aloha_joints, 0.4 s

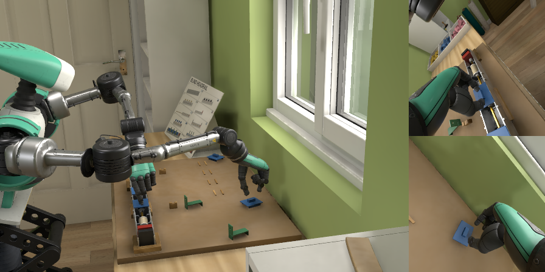R joints 106 29 -86 51 83 -54 6, 779 -196 72, 1 -1 -100, 95 30 1, 17, tips 15 24 124, 16 70 126, 6 44 75, -10 40 66, -21 39 60. L joints 123 10 -103 99 100 -41 -5, 435 -177 77, 10 1 -100, 0 100 1, 10, tips 15 -29 124, 15 -63 125, 7 -45 63, -10 -43 56, -22 -42 51. Torso joints 118. Base. Camera 388 -1554 686, 17 94 -30, 98 -19 -4
[2.140, 0.176, -1.797, 1.731, 1.751, -0.721, -0.081, 0.10, 0.015, -0.029, 0.124, 0.015, -0.063, 0.125, 0.007, -0.045, 0.063, -0.010, -0.043, 0.056, -0.022, -0.042, 0.051, 1.849, 0.503, -1.509, 0.894, 1.440, -0.943, 0.107, 0.18, 0.015, 0.024, 0.124, 0.016, 0.070, 0.126, 0.006, 0.044, 0.075, -0.010, 0.040, 0.066, -0.021, 0.039, 0.060, 0.118, 0.000, 0.000, 0.000]

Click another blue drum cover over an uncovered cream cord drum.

[2.150, 0.174, -1.800, 1.729, 1.763, -0.722, -0.085, 0.00, 0.015, -0.041, 0.121, 0.017, -0.049, 0.121, 0.007, -0.045, 0.063, -0.011, -0.043, 0.056, -0.022, -0.042, 0.051, 1.850, 0.504, -1.509, 0.897, 1.439, -0.944, 0.109, 0.18, 0.015, 0.024, 0.124, 0.015, 0.070, 0.126, 0.006, 0.044, 0.075, -0.010, 0.040, 0.066, -0.021, 0.039, 0.060, 0.118, 0.000, 0.000, 0.000]
